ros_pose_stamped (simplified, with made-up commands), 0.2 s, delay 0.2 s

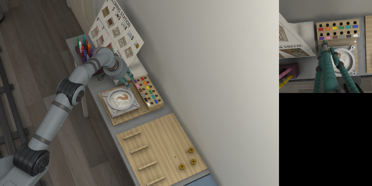R 727 413 939, 45 7 -89, 58 -78 23, 32. Base. Camera 287 -559 2295, 27 52 -81, 91 -41 4
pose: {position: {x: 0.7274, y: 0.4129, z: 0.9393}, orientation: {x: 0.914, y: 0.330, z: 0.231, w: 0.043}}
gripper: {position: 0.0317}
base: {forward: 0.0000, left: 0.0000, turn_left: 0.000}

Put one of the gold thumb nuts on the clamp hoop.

pose: {position: {x: 0.7280, y: 0.4153, z: 0.9386}, orientation: {x: 0.913, y: 0.332, z: 0.232, w: 0.041}}
gripper: {position: 0.0239}
